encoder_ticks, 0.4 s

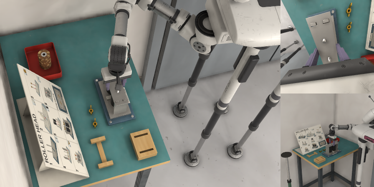R joints 41 105 -76 114 -71 96 -22, 641 136 124, 0 -1 -100, 99 15 0, 55. Torso joints 569. Camera 848 1025 1701, -17 -46 -87, -98 18 9
2515,3240,1179,3350,1242,3143,1794,55,569

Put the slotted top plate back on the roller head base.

2516,3238,1177,3353,1239,3140,1795,76,569
